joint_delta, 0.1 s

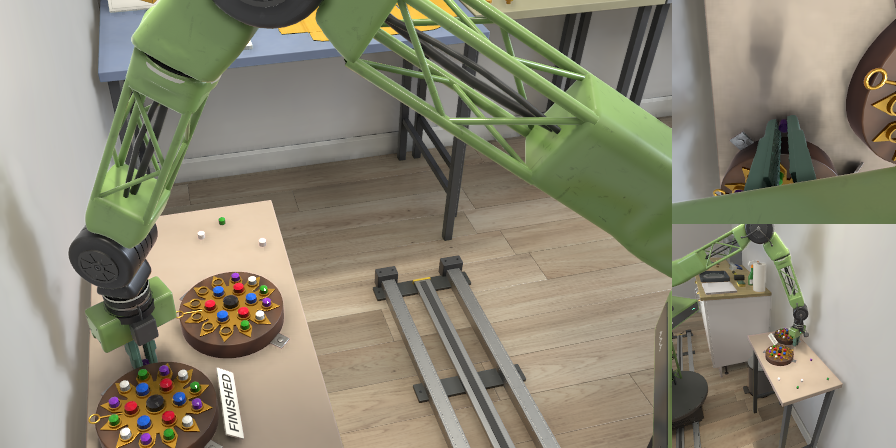R joints -8 54 100 0 25 39, 879 117 2, 0 0 -100, -52 -86 0, 11. Torso joints 696. Camera 370 680 839, 27 -73 -63, -94 -34 0

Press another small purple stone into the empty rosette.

R500489502500509520489
